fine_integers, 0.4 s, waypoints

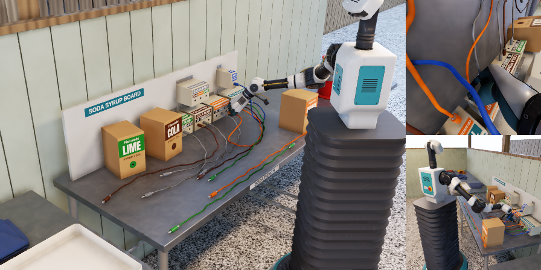R 411 -655 56, 34 -62 -70, 61 72 -34, 3, tips 14 34 124, 16 59 126, 7 45 63, -10 43 56, -22 42 51. Base. Camera 631 1645 1053, -2 -90 -44, -100 2 1
41077,-65544,5563,6964,23831,-7295,333,1397,3374,12382,1622,5894,12554,692,4519,6253,-1010,4304,5574,-2183,4177,5075,0,0,0

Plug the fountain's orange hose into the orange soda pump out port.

41326,-65504,5468,6954,23830,-7290,18,1591,4558,12041,1774,4477,12046,689,4526,6254,-1021,4315,5550,-2115,4121,5055,-10,6,-3
